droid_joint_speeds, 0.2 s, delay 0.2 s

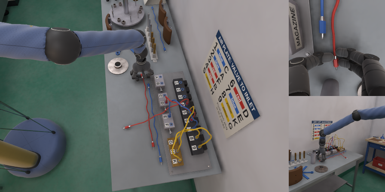R joints 27 83 -63 61 -54 11 -36, 431 -1006 -1, 1 1 -100, -27 96 1, 7, tips 0 -19 158, 15 6 160, -15 15 160. Torso joints 900. Base. Camera -252 -1130 1041, 46 7 -88, 13 -99 -1

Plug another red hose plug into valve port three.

[0.02, 0.10, 0.03, 0.12, -0.05, -0.01, 0.04, 1.00, 0.000, 0.000, 0.000, 0.000, -0.010, -0.005, 0.000, 0.000, 0.000, 0.000, 0.000, 0.000, 0.00]
